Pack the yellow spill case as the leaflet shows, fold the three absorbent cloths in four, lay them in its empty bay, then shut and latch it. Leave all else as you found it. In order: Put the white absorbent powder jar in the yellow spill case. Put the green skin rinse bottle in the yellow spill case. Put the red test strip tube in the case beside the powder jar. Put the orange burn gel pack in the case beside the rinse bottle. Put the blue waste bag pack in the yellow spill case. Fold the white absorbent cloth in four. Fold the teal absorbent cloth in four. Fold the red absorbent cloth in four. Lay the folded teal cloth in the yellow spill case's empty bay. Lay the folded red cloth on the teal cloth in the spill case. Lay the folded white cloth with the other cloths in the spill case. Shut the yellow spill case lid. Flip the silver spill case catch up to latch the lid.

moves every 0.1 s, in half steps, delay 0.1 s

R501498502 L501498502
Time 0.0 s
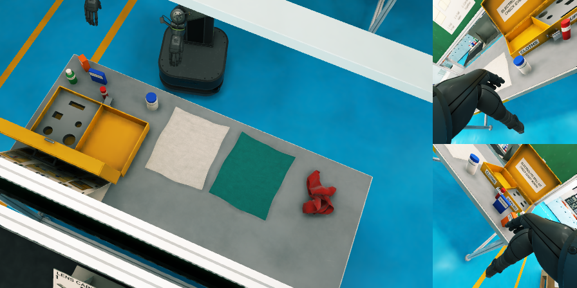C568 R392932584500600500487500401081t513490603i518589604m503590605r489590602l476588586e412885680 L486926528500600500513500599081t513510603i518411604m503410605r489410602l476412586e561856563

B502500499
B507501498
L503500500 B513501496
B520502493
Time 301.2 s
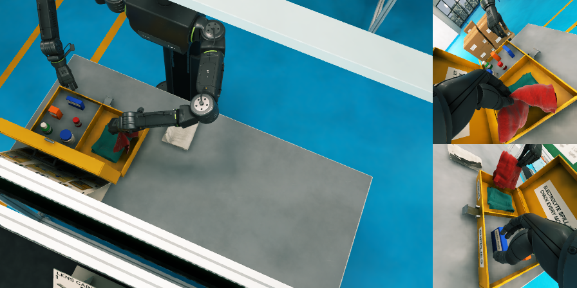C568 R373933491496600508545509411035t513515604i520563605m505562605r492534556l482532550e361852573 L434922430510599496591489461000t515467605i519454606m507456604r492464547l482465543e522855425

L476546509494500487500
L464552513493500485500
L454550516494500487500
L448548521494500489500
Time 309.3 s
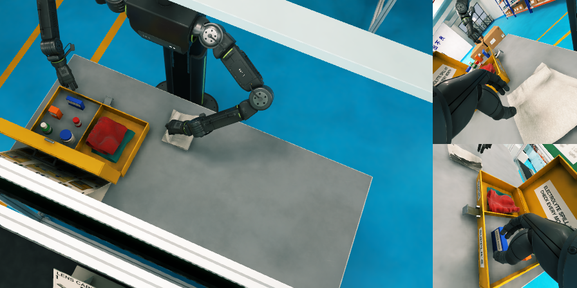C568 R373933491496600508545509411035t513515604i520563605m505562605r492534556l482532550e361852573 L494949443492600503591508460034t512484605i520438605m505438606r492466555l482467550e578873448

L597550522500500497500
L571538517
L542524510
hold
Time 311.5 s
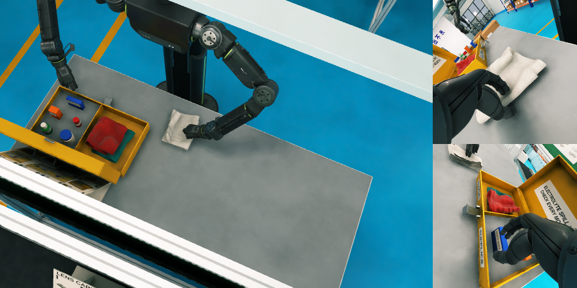C568 R373934491496600508545509411035t513515604i520563605m505562605r492534556l482532550e360852572 L510969447494600503593507465033t512484604i520438605m505438605r492466555l482467550e583876455

Lt502477494i499511497m500510496r500500497
Lt502480494i499510498m500509497l501500498
Lt501490498m500506499r500500498l501499498
Lt499505503i500501501m500499502r500500498
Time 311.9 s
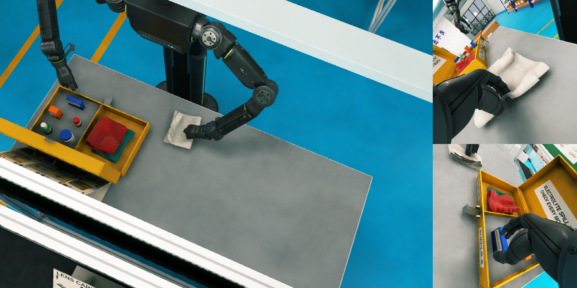C568 R373934491496600508545509411035t513515604i520563605m505562605r492534556l482532550e360852572 L510970447493600503593507465004t514464599i519447603m505448602r492467553l482467548e583876455

Lt499508503i500499501r500500498l500500498
Lt499505502i500501501m500500501r500500498l500500498
Lt500499500i500503500m500502500r500500498
Lt500496499m500503500r500499498
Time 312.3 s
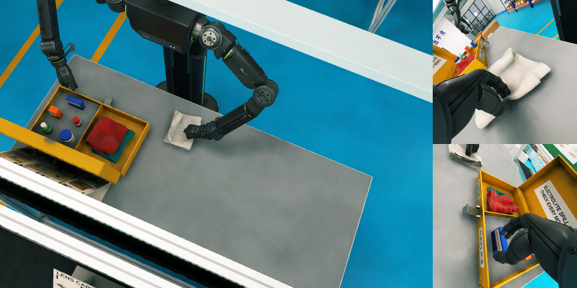C568 R373933491496600508545509411035t513515604i520563605m505562605r492534556l482532550e360852573 L510970447493600503593507465010t513470603i519448604m505448604r492467550l482466545e583876455

Lt501488496i500507498m500506498l500499499
Lt502485494i499509497m499508497
Lr500499499l500499499
Li499508498
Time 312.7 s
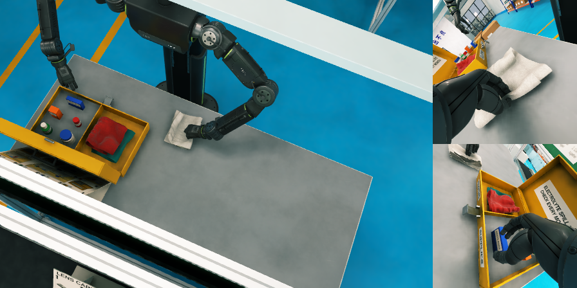C568 R373934491496600508545509411035t513515604i520563605m505562605r492534556l482532550e360852573 L510970447493600503593507465002t513465602i519450604m505451603r492466549l482465544e583876455

Lt501488495i499508498m500506498l500500499
Lt501487495r499499499
Li499509498m500507498l500500499
Lt502486494i499509497m500507497
L503502500i499510497m500508497r500499499
L504494499t501485494
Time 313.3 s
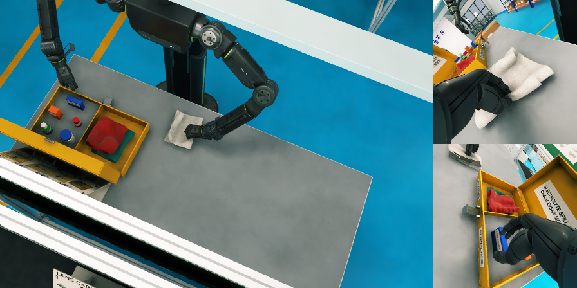C568 R373934491496600508545509411035t513515604i520563605m505562605r492534556l482532550e360852572 L510970447493600503593507465001t514466602i520451605m505452604r491464547l482465543e583876455

L506482498
L509458495499502498500t501484494
L509434492500504500500t501484493i498509496m499508496
L507416492500506500500
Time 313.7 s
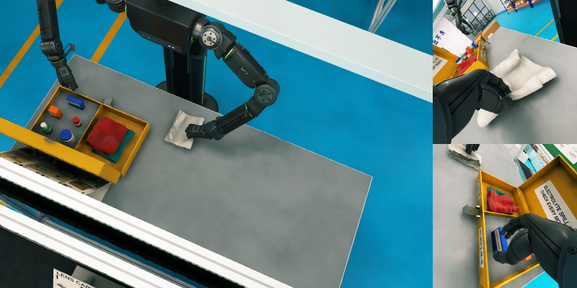C568 R373934491496600508545509411035t513515604i520563605m505562605r492534556l482532550e360852573 L511966446494600503593507465000t514465603i520452605m506453604r491464547l482465543e584875455

L502408490500508500500i497510496m499509496
L500406490
L498406488500506500500
L493406488
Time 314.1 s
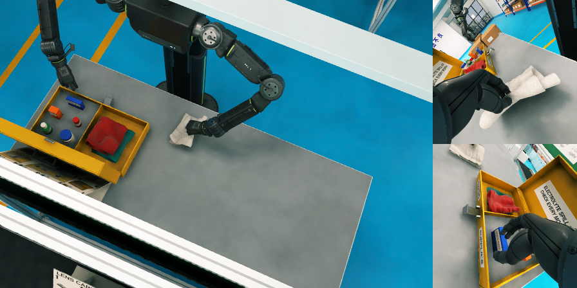C568 R373933491496600508545509411035t513515604i520563605m505562605r492534556l482532550e360852573 L511952444494600502592507461000t513465603i519452605m505453604r491464547l482465543e588867457

L487408487499502498500t502484493
L478408489
L471412490499500496500
L463414489498500494500
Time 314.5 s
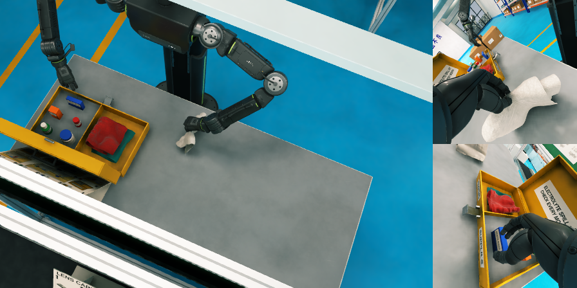C568 R373933491496600508545509411035t513515604i520563605m505562605r492534556l482532550e360852573 L509938442495600502592506460000t513465603i519452605m505453604r491464547l482465543e590861458

L456420487498500494500
L445426486498500494500e475498466
L436434485498500494500e464502455
L429442485497500493500
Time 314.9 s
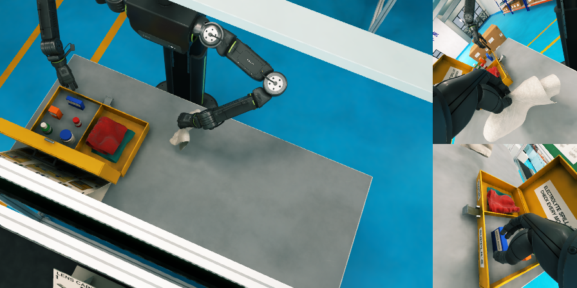C568 R373934491496600508545509411035t513515604i520563605m505562605r492534556l482532550e360852573 L502925440498600501592502460000t513465603i519452605m505453604r491464547l482465543e589860456

L422450486497500493500
L417458487497500493500
L416464488497500493500
L431472491
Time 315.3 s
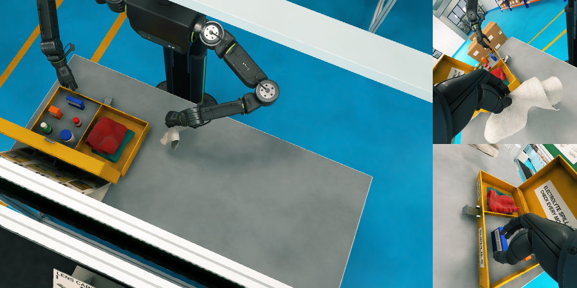C568 R373933491496600508545509411035t513515604i520563605m505562605r492534556l482532550e360852573 L490918437503600499592497460000t513465603i519452605m505453604r491464547l482465543e581862447

L448482496497500497500
L470490498
hold
hold
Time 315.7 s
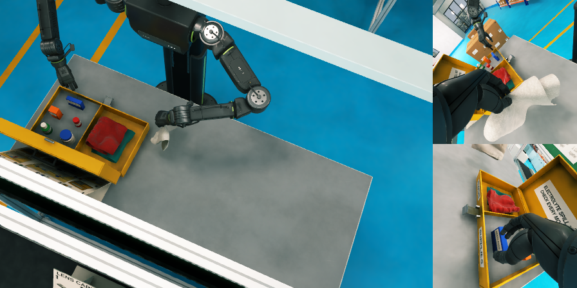C568 R373934491496600508545509411035t513515604i520563605m505562605r492534556l482532550e361852573 L481915436505600498592495460000t513465603i519452605m505453604r491464547l482465543e572863440

hold
hold
hold
hold
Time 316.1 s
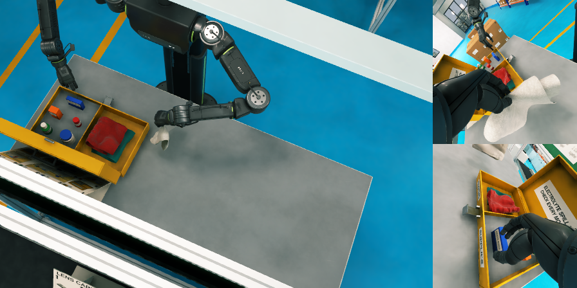C568 R373934491496600508545509411035t513515604i520563605m505562605r492534556l482532550e361852573 L481915436505600498592495460000t513465603i519452605m505453604r491464547l482465543e572863440

hold
hold
hold
hold
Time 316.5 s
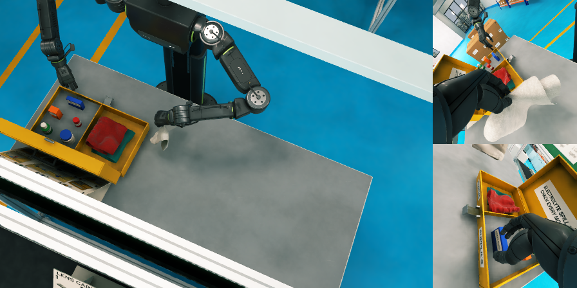C568 R373934491496600508545509411035t513515604i520563605m505562605r492534556l482532550e361852573 L481915436505600498592495460000t513465603i519452605m505453604r491464547l482465543e572863440

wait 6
L498502494
L493508488
L479518474499500498500
L467528462
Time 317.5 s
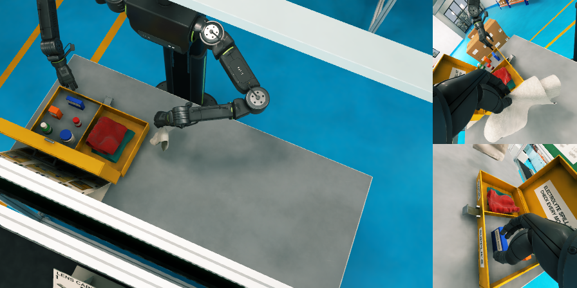C568 R373934491496600508545509411035t513515604i520563605m505562605r492534556l482532550e361852573 L480915435505600498592495460000t513465603i519452605m505453604r491464547l482465543e571864439

L456534456
L452538454499500498500
L448538457
L446540462497500497500e433520474
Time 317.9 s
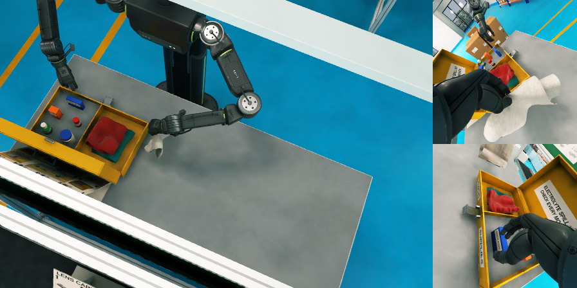C568 R373934491496600508545509411035t513515604i520563605m505562605r492534556l482532550e361852573 L474921428506600498591494460000t513465603i519452605m505453604r491464547l482465543e564867436

L444542466e431518476
L444542468
L440542474496500498500
L435540480496500495500
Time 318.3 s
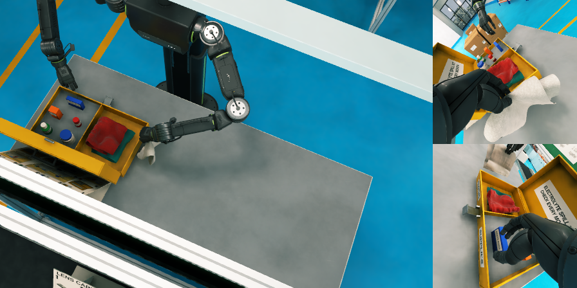C568 R373934491496600508545509411035t513515604i520563605m505562605r492534556l482532550e361852573 L465928422507600498591492460000t513465603i519452605m505453604r491464547l482465543e553870432

L432536493495500494500
L430530505495500494500
L427524518495500494500
L425518525495500491500
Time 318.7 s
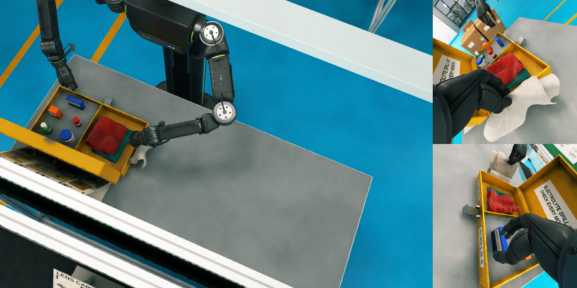C568 R373934491496600508545509411035t513515604i520563605m505562605r492534556l482532550e361852573 L454933421511599496591488460000t513465603i519452605m505453604r491464547l482465543e541874430

L426518529495500491500
L427520531494500489500
L430522534495500491500
L431526532494500492500e417504508
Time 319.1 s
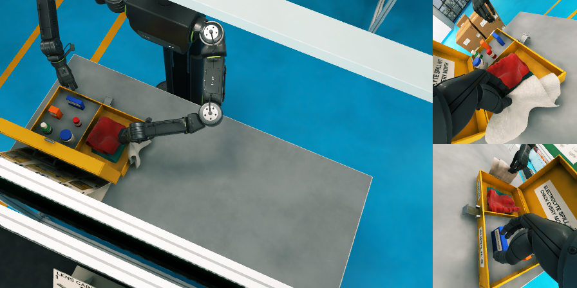C568 R373934491496600508545509411035t513515604i520563605m505562605r492534556l482532550e361852573 L442937425516598494590482460000t513465603i519453605m505453604r491464547l482465543e528876429

L434530533494500492500
L437530530494498492500
L449526526
L462520520497500497500
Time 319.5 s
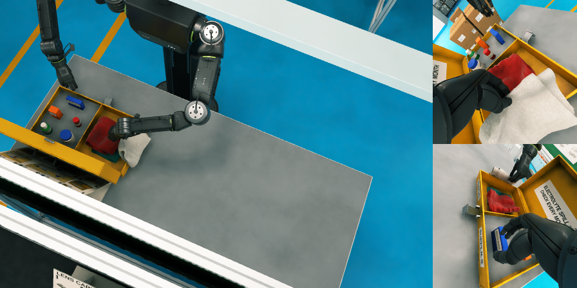C568 R373934491496600508545509411035t513515604i520563605m505562605r492534556l482532550e361852573 L432941430521597491589477461000t513465603i519453605m505453604r491464547l482465543e515877431

L479512512499500498500
hold
hold
hold
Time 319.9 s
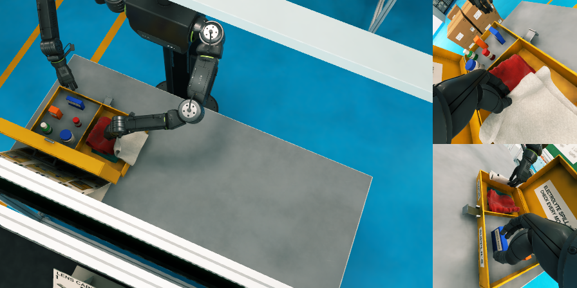C568 R373934491496600508545509411035t513515604i520563605m505562605r492534556l482532550e361852573 L428944431523597490589475462000t513465603i519453605m505453604r491464547l482465543e509878433

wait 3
L498500504
L492504506
L480512511499500498500
L470518514
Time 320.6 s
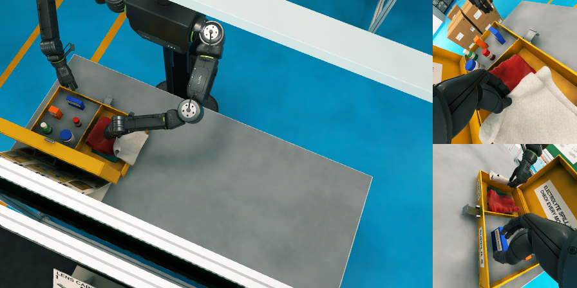C568 R373934491496600508545509411035t513515604i520563605m505562605r492534556l482532550e361852573 L427944432523597490589475462000t513465603i519453605m505453604r491464547l482465543e509878433

L463520517
L458520521499500498500
L458520521
L458520521
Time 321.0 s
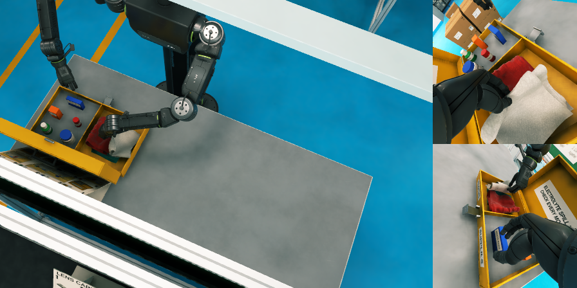C568 R373934491496600508545509411035t513515604i520563605m505562605r492534556l482532550e361852573 L421947434524597490589474462000t513465603i519453605m505453604r491464547l482465543e502880436

L458522521
L458522521500500503500
L461526521502500506500
L464526519503500507500
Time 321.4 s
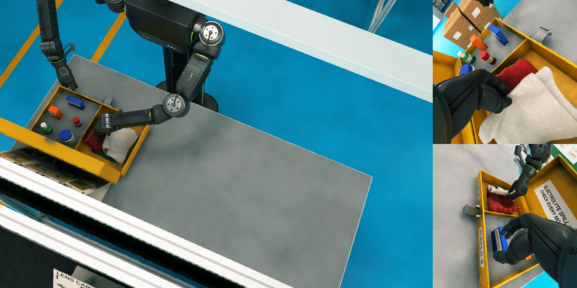C568 R373934491496600508545509411035t513515604i520563605m505562605r492534556l482532550e361852573 L414951437524597490589474462000t513465603i519453605m505453604r491464547l482465543e494882441

L473524514502500509500
L480518511
L491510508501500504500
hold
